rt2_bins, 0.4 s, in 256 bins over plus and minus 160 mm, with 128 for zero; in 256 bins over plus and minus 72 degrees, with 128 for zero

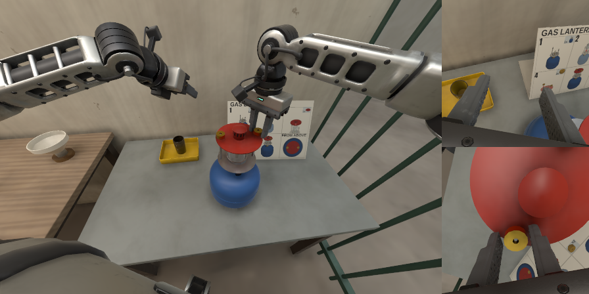R 477 16 339, 0 0 -100, 49 87 0, 32. L 507 259 410, 75 -6 -66, -9 -100 0, 59. Base. Head 17 45. Camera 118 23 610, 68 20 -71, 29 -96 0

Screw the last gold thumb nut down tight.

0 128 128 128 128 128 212 206 128 128 128 128 128 128 117 128 128 128 128 128
